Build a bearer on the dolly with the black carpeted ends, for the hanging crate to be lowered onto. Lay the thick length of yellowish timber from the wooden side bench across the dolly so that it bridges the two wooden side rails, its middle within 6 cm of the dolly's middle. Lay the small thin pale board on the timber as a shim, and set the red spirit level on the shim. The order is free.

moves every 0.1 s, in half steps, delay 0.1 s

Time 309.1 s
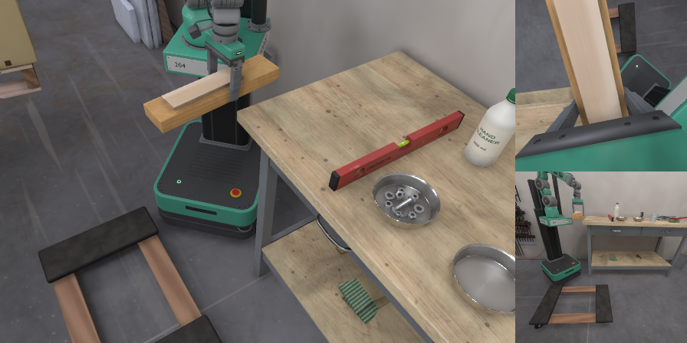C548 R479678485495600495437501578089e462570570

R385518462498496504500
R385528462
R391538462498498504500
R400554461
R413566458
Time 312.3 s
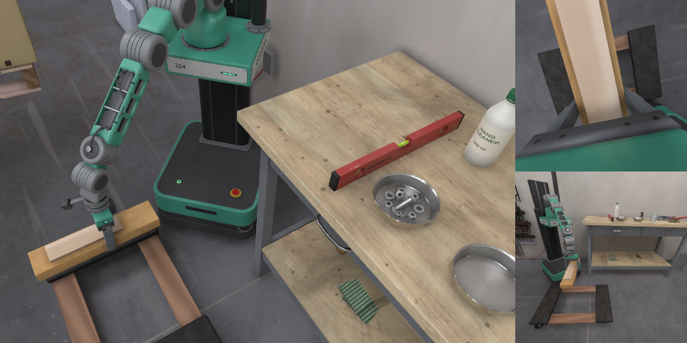C548 R390785434493600495445500584089e428659502

hold
R498496497
hold
hold
hold
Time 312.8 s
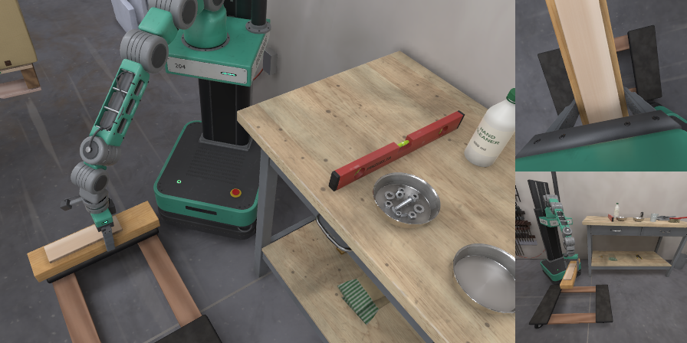C548 R390785433493600495445500584089e428660502

hold
R499500498
R499508498e499506496
R500518500e499512496
R500524500e500518497
R499526498e500526500
R499534498e500536500
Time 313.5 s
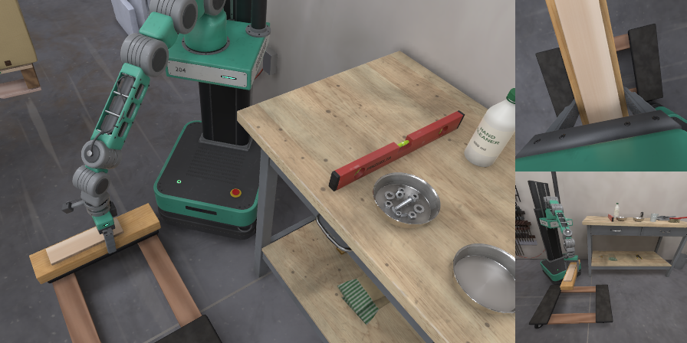C548 R390789433493600495445500584089e428663502

R499544498e500542500
R500546497e502548499
R500548500e500548500
R500548500e500548500
R499546498e499546498
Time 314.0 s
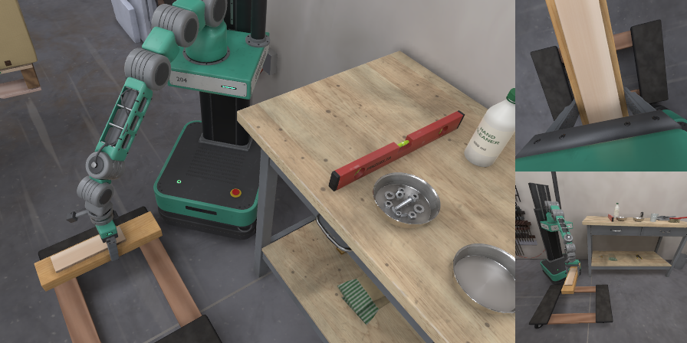C548 R390800433493600496445500584089e428676502

R499544498e500544497
R499542498e500540497
R500542500e499540498
R500538500e499536498
R499534498e499534498
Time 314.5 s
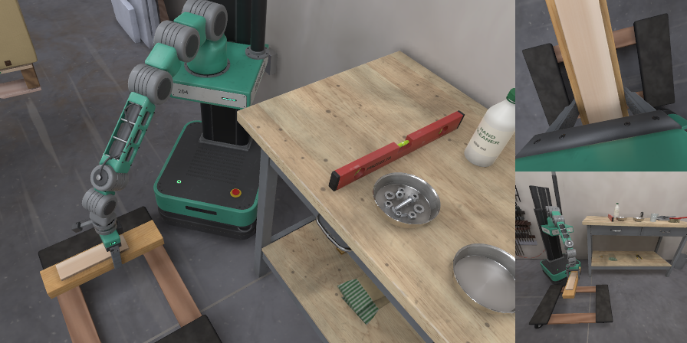C548 R390813433493600496445500584089e428688502

R499536498e500534497
R499540498e500540497
R499540498e502538499
R500540500e500538500
R500534500e499532498
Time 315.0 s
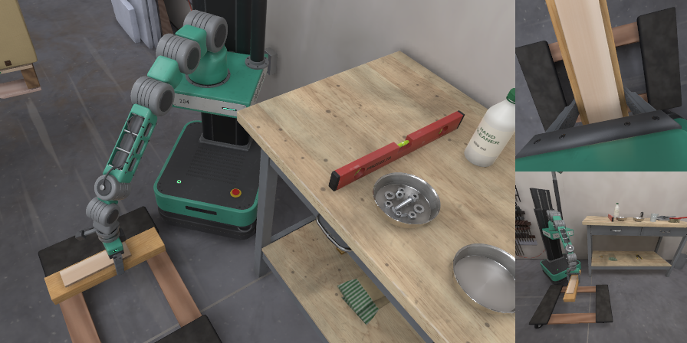C548 R390824433493600496445500584089e428699502

R499534498e500534500
R499532498e500532497
R499536498e500534497
R499536498e500534497
R500540500e502538499
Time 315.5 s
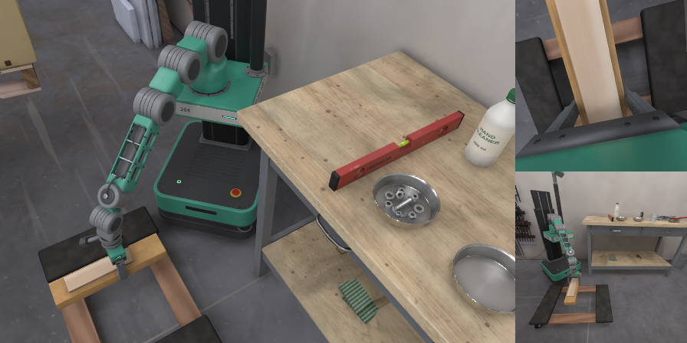C548 R390833433493600495445500584089e428709502

R500534500e500532497
R499534498e502534499
R499532498e500532497
R500532500e500530497
R499528498e500526497
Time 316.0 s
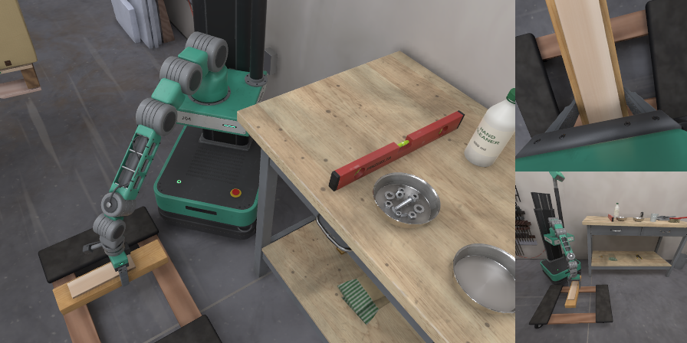C548 R390844433493600496445500584089e428719502

R500528497e500528497
R499530498e500530500
R500528500e500526497
R500528500e499526498
R499526498e500524497
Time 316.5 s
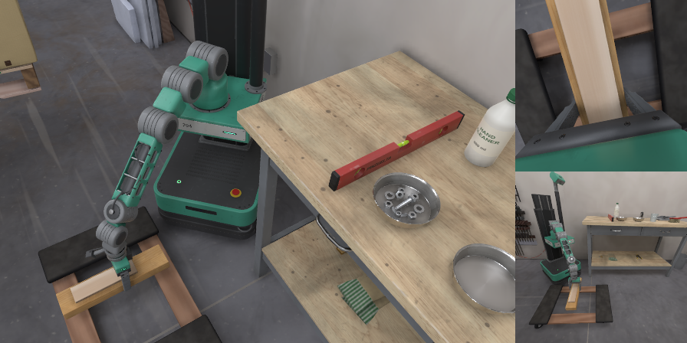C548 R390852433493600496445500584089e428727502

R499530498e500530500
R500530500e500528497
R499526498e500526497
R499528498e502526499
R499526498e500524497
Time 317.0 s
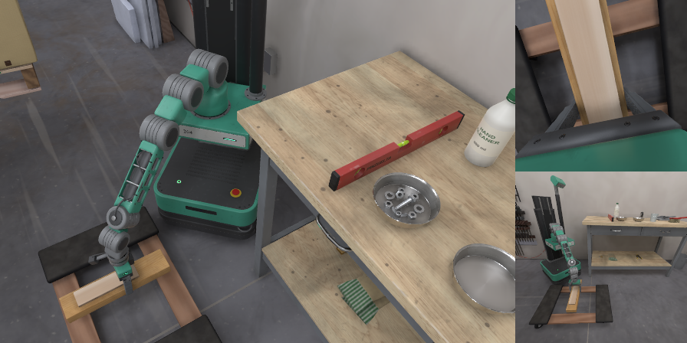C548 R390860433493600496445500584089e428735502

R500530500e500526497
R499530498e500528497
R499532498e502532499
R500532500e500530500
R500526500e500526497
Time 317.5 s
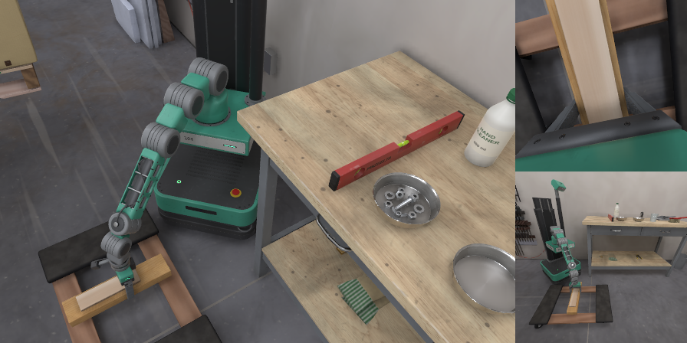C548 R390869433493600495445500584089e428744502

R500524500e500524497
R499522498e500522497
R499524498e500522497
R499526498e499524498
R499526498e500524497
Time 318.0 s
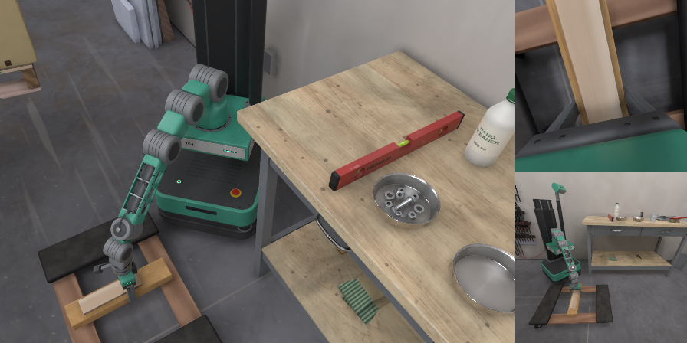C548 R390876433493600496445500584089e428751502

R500528500e500526497
R500526500e500524497
R500520497e500518497
R500512497e500510497
R499506498e500504497
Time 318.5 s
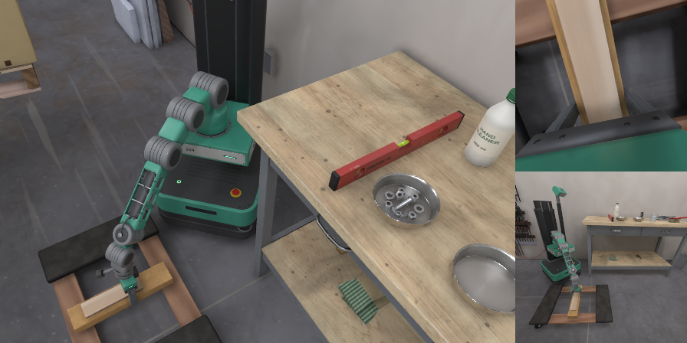C548 R390884433493600496445500584089e428758502

R499498498
hold
Re500494497
hold
hold
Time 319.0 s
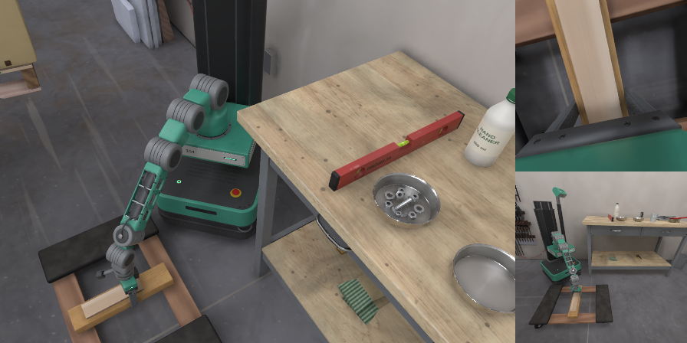C548 R390885433493600495445500584089e428759502

R499502498
R499510498
R500514500
R500512497
R499508496
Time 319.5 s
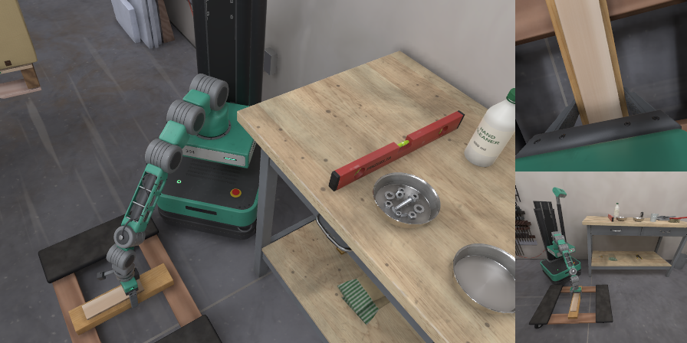C548 R390887433493600496445500584089e428762502

R499512498500500500521
hold
hold
R501504502
hold
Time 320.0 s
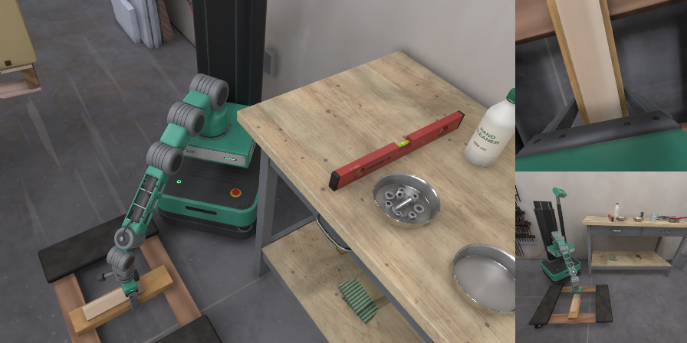C548 R390888432493600495445500584102e429766503

hold
hold
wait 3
R502500503
hold
R501500502
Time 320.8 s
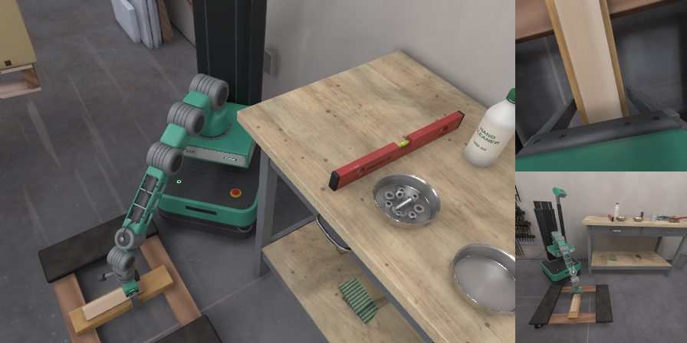C548 R390889433493600495445500584110e429766503

hold
hold
R500498500
R500494500e500490500
R500486500e500482500
R500476500e500476500
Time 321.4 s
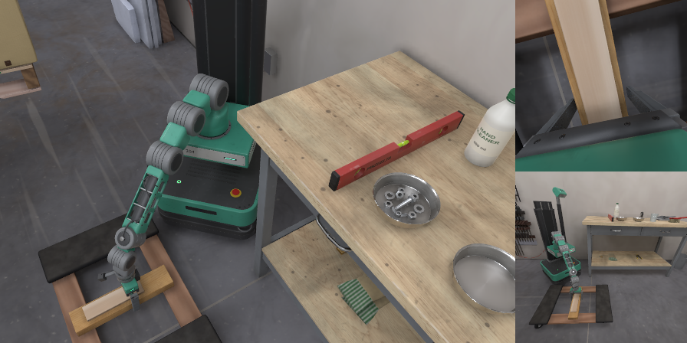C548 R390888433493600495445500584110e429765502

R500468500e501468502
R501462502e500460500
R501456502e500452500
R500448500e499446498
R500448500e500446500
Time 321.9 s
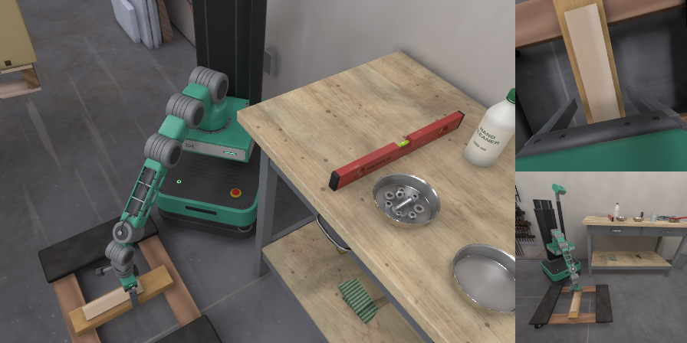C548 R390879433493600495445500584110e428756502

R500446500e500446500
R500450500e500448500
R499456498e500458500
R498466501e501466502
R500466503e501466502
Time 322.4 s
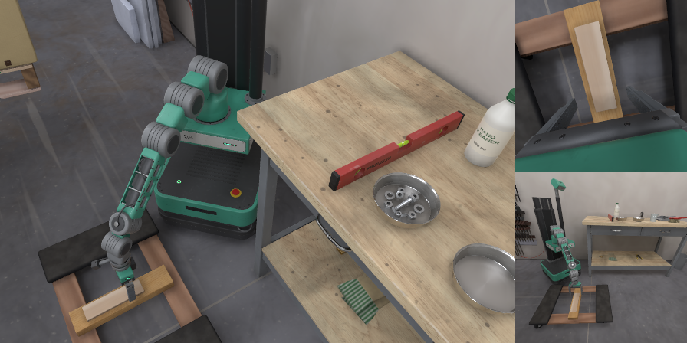C548 R390867433493600495445500584110e428742502

R500458500e500456500
R500458500e500458500
R500462500e501462502
R501464502e501462502
R500458500e500458500
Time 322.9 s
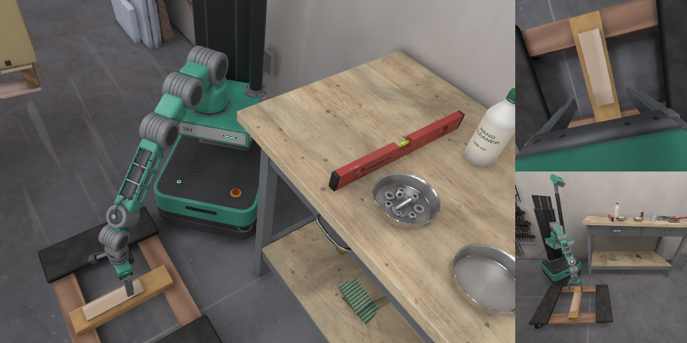C548 R390857433493600495445500584110e428733502

R499456498e500458500
R500462500e501462502
R500462500e500462500
R500464500e501464502
R499458498e500458500
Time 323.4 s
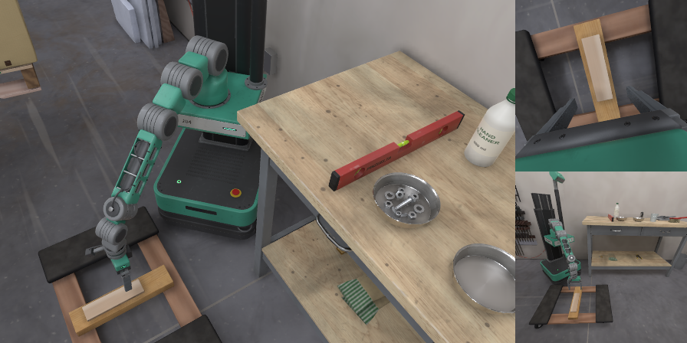C548 R390847433493600495445500584110e428723502

R501464502e500462500
R500464500e500464500
R500468500e501468502
R500468500e501468502
R500466500e501466502
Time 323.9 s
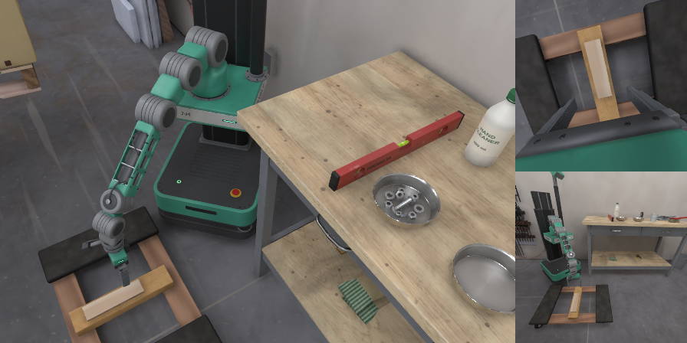C548 R390838433493600495445500584110e428714502

R500462500e500462500
R500464500e500464500
R500464500e500462500
R500466500e501466502
R500464500e500464500
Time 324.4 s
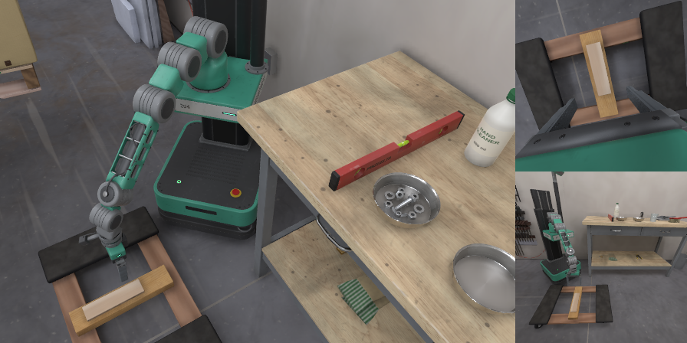C548 R390829433493600495445500584110e428705502

R500464500e500464500
R500466500e500466500
R500468500e501468502
R500468500e501468502
R500466500e500468500
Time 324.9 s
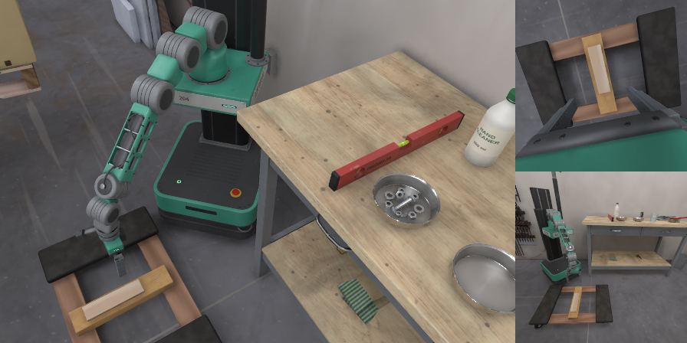C548 R390821433493600495445500584110e428697502

R500466500e501466502
R500464500e501464502
R500464500e501464502
R500462500e500462500
R500464500e500462500
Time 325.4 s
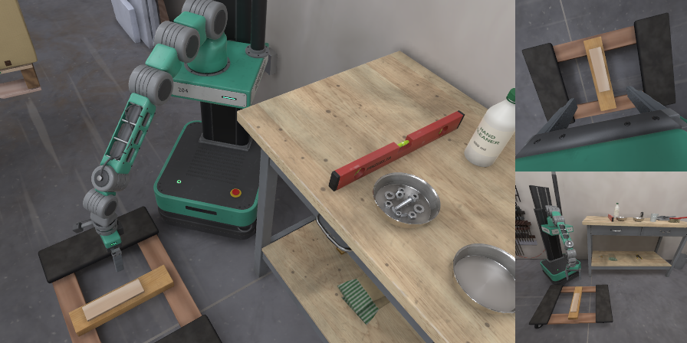C548 R390812433493600495445500584110e428688502

R500466500e500466500
R500472500e501474502
R500478500e502480503
R500486500e502488503
Re501492502
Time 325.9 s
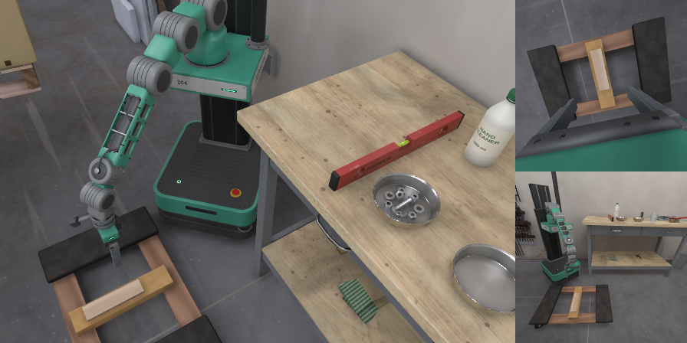C548 R390805433493600495445500584110e428681502

R500498500e501498502
hold
hold
hold
R500498500e500498500
hold
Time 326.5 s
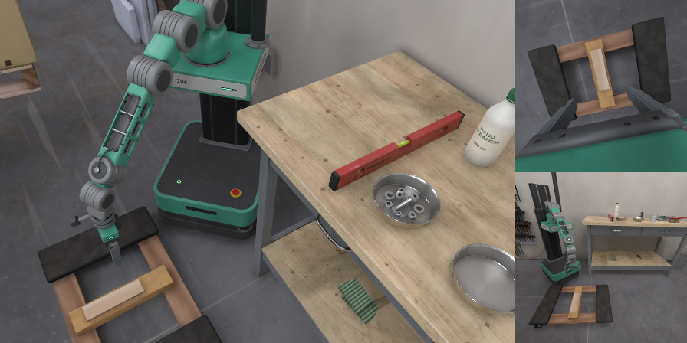C548 R390804433493600495445500584110e429680503

hold
R506484498500496500460
R516462495501492502460
R532432486501482502460
R549416482502474503500
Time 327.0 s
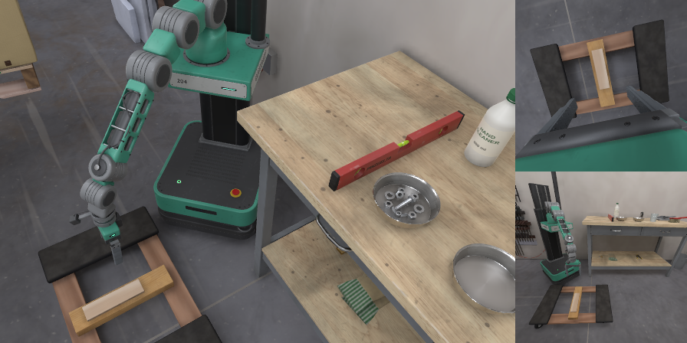C548 R392800433492600495442500582105e429676502

R559400478504468502460
R564398479504466502465
R565396476504464502500
R566398478504464502500
R566396475504464502500
